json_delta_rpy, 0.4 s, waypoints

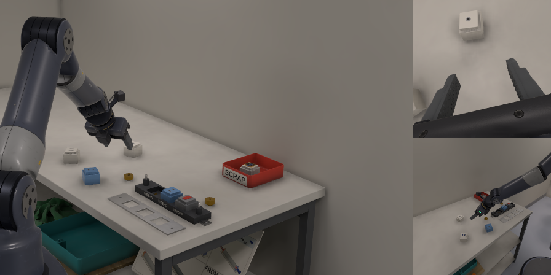R 553 447 78, 54 39 -75, 59 -80 1, 64. Base. Camera -328 -1209 772, 55 76 -34, 82 -58 3

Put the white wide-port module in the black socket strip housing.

{"arm": {"position": {"x": -107.5, "y": 100.2, "z": -12.5}, "rotation": {"roll": 0.0, "pitch": 1.2, "yaw": 10.0}}}
